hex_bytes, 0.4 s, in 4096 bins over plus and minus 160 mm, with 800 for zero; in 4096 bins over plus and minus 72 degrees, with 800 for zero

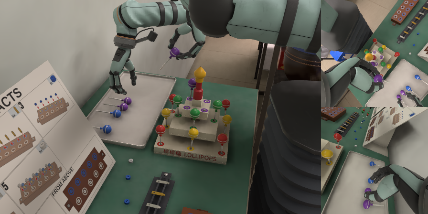R -86 501 895, 29 95 8, -66 26 -70, 32, tips 12 17 105, 20 61 105, 5 62 105. L 48 351 818, -61 76 23, -71 -65 27, 18, tips 12 -22 104, 20 -53 106, 5 -53 105. Base. Camera 1398, 1 54 84, 100 -2 0

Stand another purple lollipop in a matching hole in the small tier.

6C88A49DA77A74F8B898D8008008008008008008008008008DC80D65990E75E955F57800800800800800800800800800800800800
